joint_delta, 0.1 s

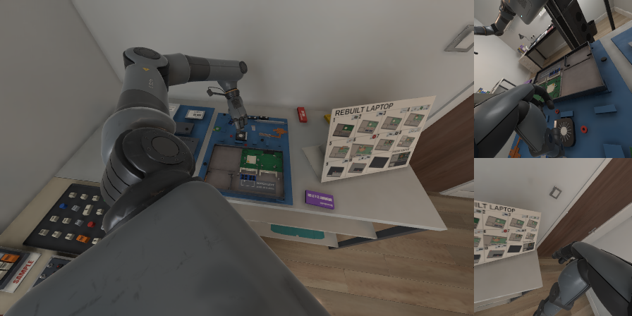R joints 59 74 -26 99 -108 87 -148, 582 -241 375, 0 0 -100, 100 0 0, 96, tips 17 -13 122, 29 106 123, 6 107 125, -18 107 121. L joints 52 84 -70 73 137 -83 -122, 477 463 77, 8 -6 -99, 34 94 -3, 22, tips 17 -20 108, 26 -73 109, 6 -44 75, -13 -40 66. Torso joints 685. Base. Head 48 55. Camera 99 54 609, 39 43 -82, 74 -68 0

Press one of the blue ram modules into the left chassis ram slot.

L483498518435534542552500t500500500i500500500m500499499r500500500 E500500
